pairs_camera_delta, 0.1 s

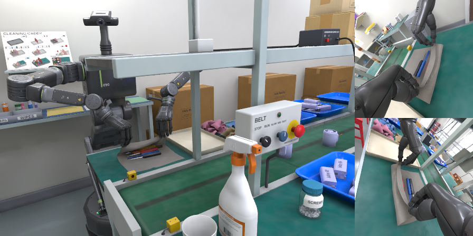R -234 111 1094, 8 96 27, 99 -4 -17, 0, tips 15 37 125, 22 51 125, 4 50 126, -13 47 122, -28 49 109. L -73 79 1180, 4 97 24, 24 -24 94, 0, tips 15 -39 124, 21 -53 126, 4 -51 125, -13 -47 121, -27 -49 109. Base. Camera 461, -5 -96 -27

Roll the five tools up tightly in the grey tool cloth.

R: position x=+1 y=+0 z=-4 grip=+1 thumb thumb_x=+0 thumb_y=+1 thumb_z=+0 index index_x=+0 index_y=-1 index_z=+0 middle middle_x=+0 middle_y=+0 middle_z=+0 ring ring_x=+0 ring_y=+1 ring_z=+0 little little_x=+0 little_y=+1 little_z=+0 | L: position x=+3 y=-1 z=-2 thumb thumb_x=+0 thumb_y=-1 thumb_z=-1 index index_x=+0 index_y=+1 index_z=+0 middle middle_x=+0 middle_y=+0 middle_z=+0 ring ring_x=+0 ring_y=+0 ring_z=+0 little little_x=+0 little_y=+0 little_z=+0 | base forward=+0 left=+0 turn_left=+0.0
